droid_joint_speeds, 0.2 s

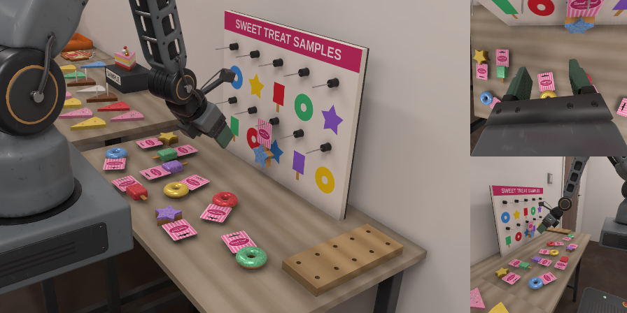R joints -22 35 129 6 -25 3, 489 162 137, 62 20 -76, 23 -97 -7, 66. Torso joints 542. Camera -63 -700 571, 52 73 -43, 82 -57 3

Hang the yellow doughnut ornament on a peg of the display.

[-0.08, -0.01, -0.31, -0.01, 0.99, 0.10, 0.30, 0.000]
